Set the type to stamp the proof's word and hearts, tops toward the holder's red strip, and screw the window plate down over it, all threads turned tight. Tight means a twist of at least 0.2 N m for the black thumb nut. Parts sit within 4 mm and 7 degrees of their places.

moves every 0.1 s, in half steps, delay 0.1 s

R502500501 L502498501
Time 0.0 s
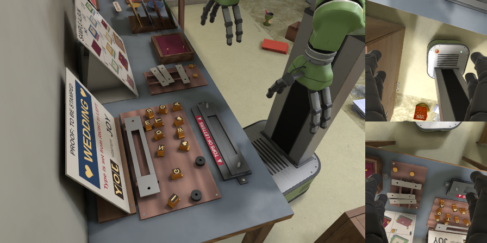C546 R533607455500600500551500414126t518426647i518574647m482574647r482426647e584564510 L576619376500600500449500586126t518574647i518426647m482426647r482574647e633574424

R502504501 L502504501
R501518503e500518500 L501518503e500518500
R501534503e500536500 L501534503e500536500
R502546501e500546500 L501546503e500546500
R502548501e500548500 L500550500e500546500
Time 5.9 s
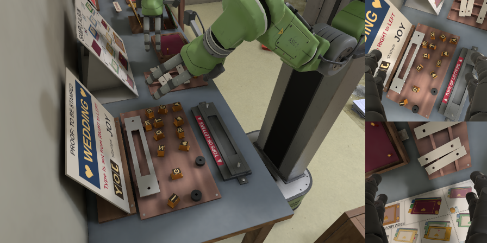C546 R478622469500600500498500400126t518426647i518574647m482574647r482426647e550578489 L502597376456582537578514561125t518570647i518430647m482430647r482570647e586584389

L504522499481508500500t500491500i500511500m500511500r500489500
L503528497477512499500t500494500i500511500m500511500r500489500
L504532495475514498500t500495500i500511500m500511500r500489500
L505534498473514497500t500495500i500511500m500511500r500489500
L505532498473514497500t500493500i500511500m500511500r500489500
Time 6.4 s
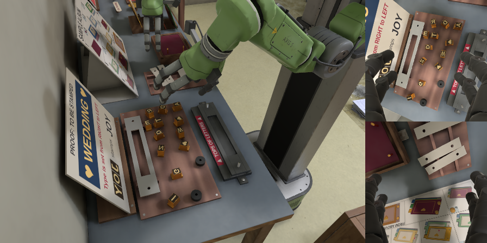C546 R478622469500600500498500400126t518426647i518574647m482574647r482426647e550578489 L503605374461589524584524549093t518557647i518448647m482448647r482552647e586588391

L503532497474514495500t500492500i500511500m500511500r500489500
L503534497474514495500t500491500i500511500m500512500r500489500
L505534498475514494500t500491500i500512500m500512500r500488500
L503532499475514494500t500491500i500512500m500512500r500488500
L503534499475516494500t500492500i500512500m500512500r500488500
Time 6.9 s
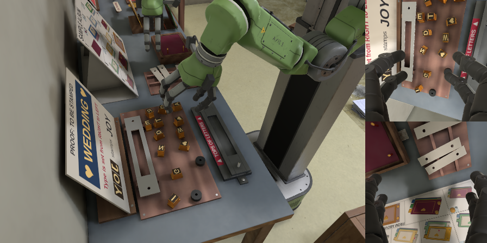C546 R478622469500600500498500400126t518426647i518574647m482574647r482426647e550578489 L503615373468594507591529531063t518544647i518465647m482465647r482535647e587593395

L505534498475516494500t500490500i500506500m500506500r500494500
L505534498477514492500t500488500i500506500m500505500r500494500
L503534499477514492500t500488500
L503534499475516492500t500496499i500509498m500509498r500491498
L503534499475516492500t500486495i500523492m500523492r500477492
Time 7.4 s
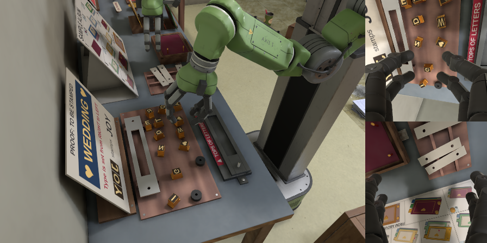C546 R478622469500600500498500400126t518426647i518574647m482574647r482426647e550578489 L504625372475596490596526510036t518527647i518476647m482475647r482524647e587597398

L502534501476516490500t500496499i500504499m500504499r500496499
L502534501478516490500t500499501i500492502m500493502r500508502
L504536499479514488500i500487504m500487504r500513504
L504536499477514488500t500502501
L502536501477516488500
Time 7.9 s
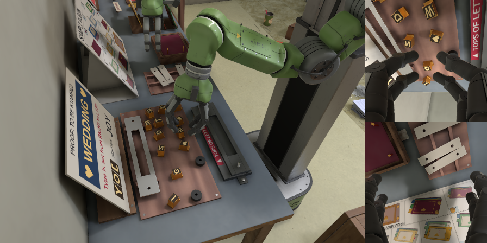C546 R478622470500600500498500400126t518426647i518574647m482574647r482426647e550578489 L504635371482594472598516491030t518523646i518478646m482478646r482522646e588599401

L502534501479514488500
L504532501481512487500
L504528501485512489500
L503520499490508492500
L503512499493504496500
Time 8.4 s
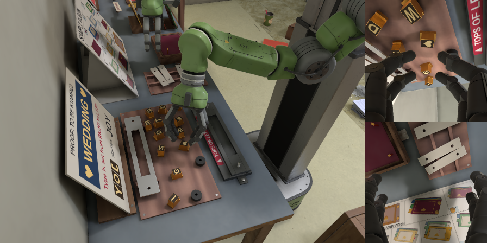C546 R478622470500600500498500400126t518426647i518574647m482574647r482426647e550578489 L505643371489590458597502477032t518524646i518476647m482476647r482524647e588601403

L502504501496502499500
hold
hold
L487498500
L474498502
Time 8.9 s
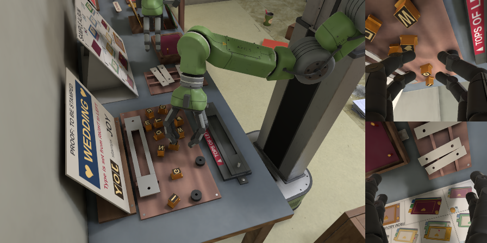C546 R478622470500600500498500400126t518426647i518574647m482574647r482426647e550578489 L505644371489589456597500476032t518524646i518476647m482476647r482524647e586601403

L467498504
L469498504
L480496502
hold
hold
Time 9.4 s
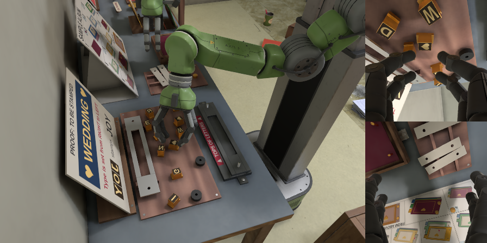C546 R478622470501600500498500400126t518426647i518574647m482574647r482426647e550578489 L497644371490589456597500476032t518524646i518476647m482476647r482524647e580599403

hold
hold
L501516498
L499532496
R502500501 L501534496
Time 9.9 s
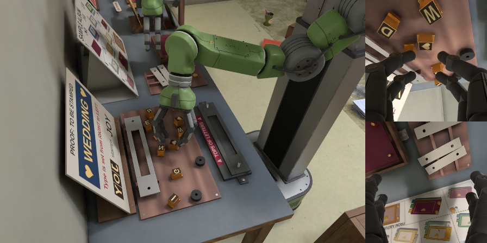C546 R478622470500600500498500400126t518426647i518574647m482574647r482426647e550578489 L497646371489589456597500476032t518524646i518476647m482476647r482524647e580599403

L503526499
L502514501
hold
hold
hold
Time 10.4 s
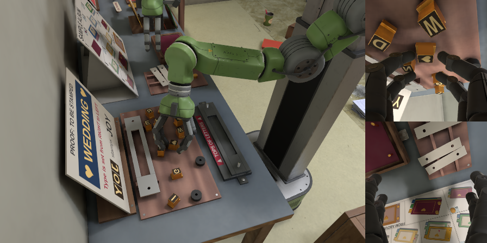C546 R478622470500600500498500400126t518426647i518574647m482574647r482426647e551578489 L497651370489589456597500476032t518524646i518476647m482476647r482524647e581599403

L503500499t500495500i500505500m500505500r500495500
hold
Lt500495500i500505500m500505500r500495500
Lt500495500i500505500m500505500r500495500
Lt500495500i500501500m500505500r500495500
Lt500491497i500514495m500513495r500487495
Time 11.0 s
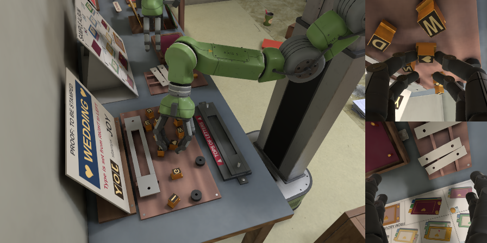C546 R478622470500600500498500400126t518426647i518574647m482574647r482426647e550578489 L497651370489589456597500476020t518517647i518481647m482482647r482517647e581599403

L502498501t500480489i500532483m500529484r500471484
Lt500472483i500542473m500536475r500464475
Lt500476487i500537478m500524485r500476485
L502496501t500474486i500540476m500526484r500474484
L502490501t500472485i500542474m500528482r500472482
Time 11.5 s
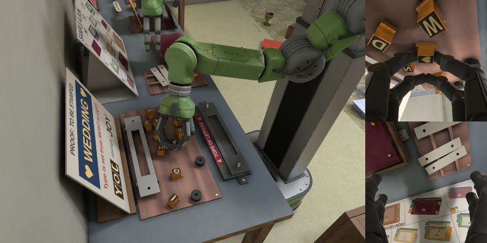C546 R478622470500600500498500400126t518426647i518574647m482574647r482426647e550578489 L497651370489589456597500476016t518515645i518483646m482495641r482505641e581599403

L502482501i500543473
L502470501500498500500i500542474m500528482
L503458499t500473486i500541476m500527483r500473483
L504456501501504498500t500474486i500540477m500526484r500474484
L507464504504512495500
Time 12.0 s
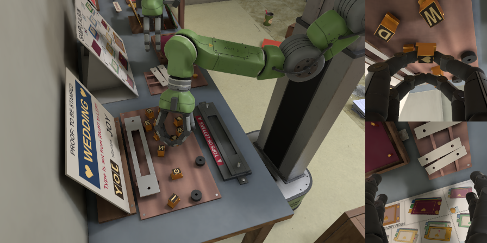C546 R478622470500600500498500400126t518426647i518574647m482574647r482426647e550578489 L497644370489589456597500477016t518515645i518483646m482495642r482505642e580598403

L509476510506528487500t500475487i500538478m500524485r500476485
L515490518511546480500t500476488i500537479m500523486
L521500526514562477500i500536480r500477486
L523502531518574477500
L528502535520582477500t500477489m500522487r500478487
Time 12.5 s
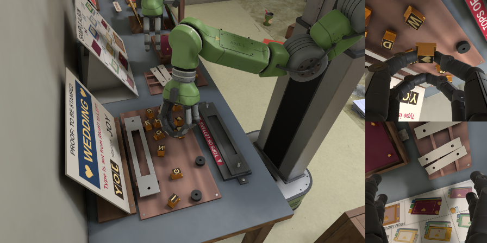C546 R478622470500600500498500400126t518426647i518574647m482574647r482426647e550578489 L500641376488594469579490440016t518515645i518483646m482495642r482505642e584598402

L530502536519586481500
L531500538519586487500i500535481r500479487
L535500539520586492500t500478489i500534482m500521488r500479488
L536500542518588496500m500520488r500480488
L537500540519588500500t500478490m500520489
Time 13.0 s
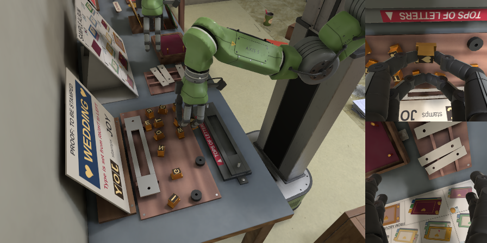C546 R478622470500600500498500400126t518426647i518574647m482574647r482426647e550578489 L508641387487599497510498400016t518515646i518483646m482495642r482505642e591600401

L540498539519588506500
L541498539518586510500
L546498539518586517500t500478490i500532483m500519489r500481489
L547498537518586521500t500479490i500531484m500519490r500482490
L543500534518580523500m500518490
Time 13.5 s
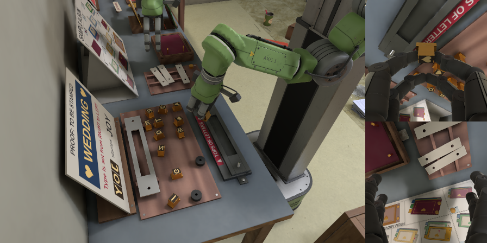C546 R478622470500600500498500400126t518426647i518574647m482574647r482426647e550578489 L519641399486596525433509426016t518515646i518484646m482495642r482505642e601602402

L541502529515570524500t500480491i500530485m500517491r500483491
L533504522512554521500i500529486
L523504514508534513500
L513500506506518508500t500481491m500516491r500484491
L506500502503508503500i500528487m500515492
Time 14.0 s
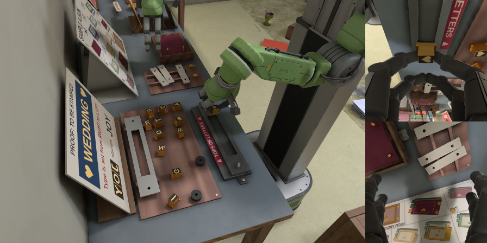C546 R478622470500600500498500400126t518426647i518574647m482574647r482426647e550578489 L528642405486590542405500469016t518515646i518483646m482495642r482505642e607603403

Lt500482492r500485492
hold
hold
L499512502
L496526501498502499500
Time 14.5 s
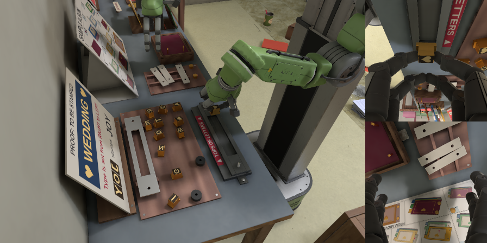C546 R478622470500600500498500400126t518426647i518574647m482574647r482426647e550578489 L528642405486589544404500471016t518516646i518483646m482495642r482505642e607604403

L497526501
L499518502
L499514502
L502510501
L504506501
